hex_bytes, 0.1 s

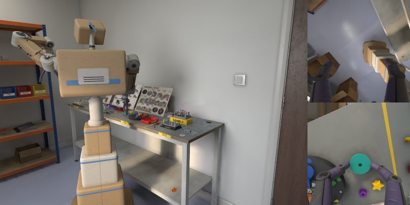R -285 472 1934, 0 100 0, -41 0 91, 51, tips 0 -31 146, 0 37 146. L -845 122 1623, 0 100 0, 96 0 27, 126, tips 0 75 146, 0 -74 147. Base. Camera 501, 0 19 98, 100 1 0

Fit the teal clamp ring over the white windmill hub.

8027FD72F800800800B65800800800800800800800800800800800800000800800800800800800800800800
